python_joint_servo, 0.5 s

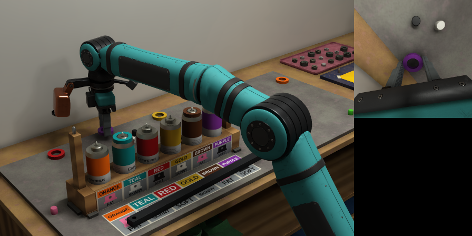R joints 8 31 60 0 89 -60, 948 -121 36, 0 0 -100, -79 61 0, 44. Base. Camera 29 897 738, 49 -75 -44, -84 -55 -1
arm.servo_j([0.136, 0.535, 1.049, -0.001, 1.553, -1.048])
arm.gripper.move(0.044)
base.move(0.000, 0.000, 0.000)

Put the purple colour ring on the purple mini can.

arm.servo_j([0.159, 0.468, 0.967, -0.001, 1.700, -1.071])
arm.gripper.move(0.034)
